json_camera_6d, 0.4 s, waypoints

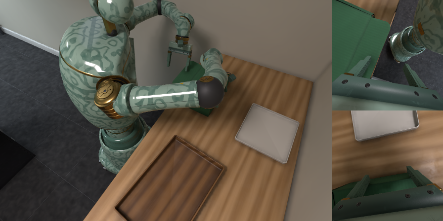R 261 -65 924, 35 70 62, -52 70 -49, 103. L 60 -232 1013, -13 85 51, -92 -30 26, 90. Base. Camera 794, -4 -59 -81
{"right": {"position": [0.261, -0.065, 0.924], "rotation": [0.776, 0.153, -0.612, -0.522, 0.700, -0.487], "gripper": 0.103}, "left": {"position": [0.060, -0.232, 1.013], "rotation": [-0.369, 0.432, -0.823, -0.920, -0.296, 0.257], "gripper": 0.090}, "base": [0.000, 0.000, 0.000]}

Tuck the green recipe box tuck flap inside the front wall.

{"right": {"position": [0.261, -0.065, 0.924], "rotation": [0.776, 0.153, -0.612, -0.522, 0.700, -0.487], "gripper": 0.103}, "left": {"position": [0.057, -0.222, 1.032], "rotation": [-0.368, 0.433, -0.823, -0.920, -0.299, 0.254], "gripper": 0.090}, "base": [0.000, 0.000, 0.000]}
